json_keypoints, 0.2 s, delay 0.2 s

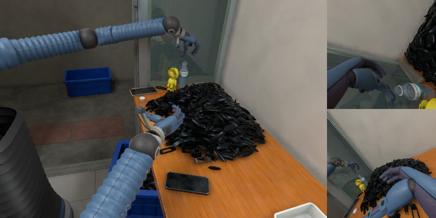R 760 -66 184, -3 98 -17, 100 3 0, 113, tips 15 -23 140, 23 106 143, 6 106 142, -11 107 137. L 1049 433 238, 16 42 -89, -98 0 -17, 55, tips 15 -7 144, 24 -77 142, 7 -77 142, -9 -31 71. Camera 595 -707 617, 23 81 -54, 97 -24 5
{"right": {"points": [763.7, -184.4, 204.6, 693.6, -68.2, 183.7, 826.8, -64.2, 184.2], "thumb": [15.1, -22.5, 140.5], "index": [23.0, 105.6, 142.5], "middle": [6.0, 106.0, 142.1], "ring": [-10.5, 106.7, 137.4]}, "left": {"points": [1029.9, 382.4, 345.3, 1012.0, 433.3, 231.8, 1085.3, 433.2, 244.6], "thumb": [15.2, -7.3, 143.7], "index": [23.6, -76.6, 142.0], "middle": [6.6, -77.0, 142.0], "ring": [-8.9, -31.3, 70.6]}}

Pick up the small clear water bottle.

{"right": {"points": [763.7, -184.4, 204.6, 693.7, -68.2, 183.8, 826.8, -64.2, 184.1], "thumb": [15.2, -22.7, 140.9], "index": [23.0, 105.8, 142.5], "middle": [6.0, 106.4, 142.1], "ring": [-10.6, 106.5, 137.5]}, "left": {"points": [1025.9, 401.1, 307.0, 1012.7, 451.9, 194.4, 1076.6, 451.9, 205.6], "thumb": [14.7, -14.2, 144.4], "index": [23.6, -71.6, 141.8], "middle": [6.6, -71.4, 141.8], "ring": [-7.9, -31.3, 70.6]}}
